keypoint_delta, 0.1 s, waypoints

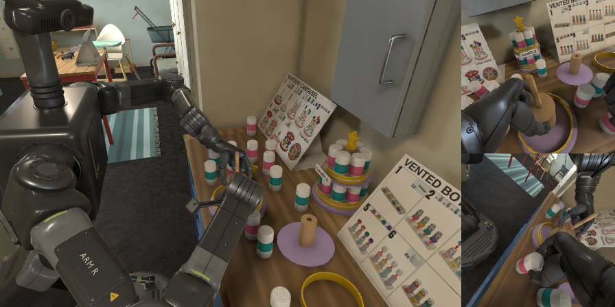R -22 577 554, 0 100 0, -25 0 97, 24, tips 15 20 125, 15 73 125, 6 44 75, -10 40 66, -22 40 60. L 9 556 730, 10 91 -41, -97 0 -24, 42, tips 16 -8 124, 15 -84 125, 6 -45 62, -10 -43 56, -22 -42 51. Base. Camera 675, -1 53 85, 100 2 0

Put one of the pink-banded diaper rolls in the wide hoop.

R500480500496500515504500485t500514497i501486497m500500498r500500498l501500499 L500512500515500504485500496t500492500i500508499m500500500r500500500l500500500 B500500500
